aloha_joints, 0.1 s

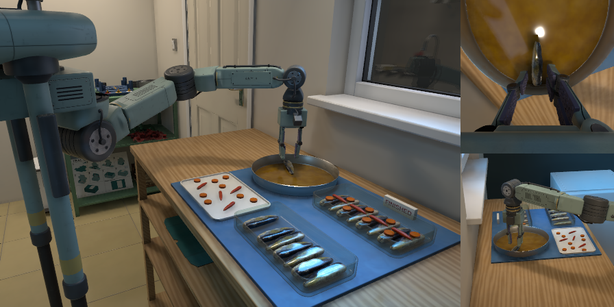R joints -16 107 92 72 -106 -93 -107, 796 -214 69, 0 0 -100, -78 63 0, 35. Torso joints 618. Base. Camera -75 -880 451, 63 70 -34, 74 -67 0
[-0.286, 1.860, 1.613, 1.262, -1.859, -1.622, -1.865, 0.29, 0.618, 0.000, 0.000, 0.000]

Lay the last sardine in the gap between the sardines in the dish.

[-0.291, 1.835, 1.622, 1.280, -1.838, -1.602, -1.874, 0.29, 0.618, 0.000, 0.000, 0.000]
